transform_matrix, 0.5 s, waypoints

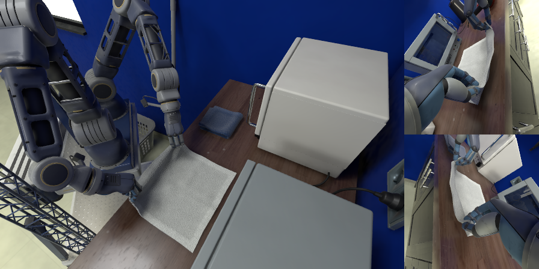R 307 -402 64, 6 0 -100, 100 0 6, 1, tips 13 33 103, 18 45 105, 3 47 105, -11 42 103. L 460 -252 64, 0 -6 -100, 1 100 -6, 0, tips 13 -35 102, 17 -48 105, 3 -48 104, -10 -45 102. Camera 453 -725 617, 15 65 -74, 97 -25 -3
right matrix: -0.002 0.998 0.059 0.307 1.000 0.002 0.001 -0.402 0.001 0.059 -0.998 0.064; gripper: 0.001; thumb: 0.013 0.033 0.103; index: 0.018 0.045 0.105; middle: 0.003 0.047 0.105; ring: -0.011 0.042 0.103
left matrix: -1.000 0.010 0.003 0.460 0.010 0.998 -0.065 -0.252 -0.003 -0.065 -0.998 0.064; gripper: 0.000; thumb: 0.013 -0.035 0.102; index: 0.017 -0.048 0.105; middle: 0.003 -0.048 0.104; ring: -0.010 -0.045 0.102

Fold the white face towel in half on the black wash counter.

right matrix: 0.179 0.974 0.139 0.326 0.984 -0.177 -0.023 -0.426 0.002 0.141 -0.990 0.090; gripper: 0.000; thumb: 0.014 0.043 0.100; index: 0.017 0.038 0.102; middle: 0.003 0.044 0.103
left matrix: -0.986 -0.164 0.029 0.482 -0.166 0.977 -0.134 -0.271 -0.007 -0.137 -0.991 0.090; thumb: 0.014 -0.042 0.099; index: 0.017 -0.043 0.102; middle: 0.004 -0.047 0.103
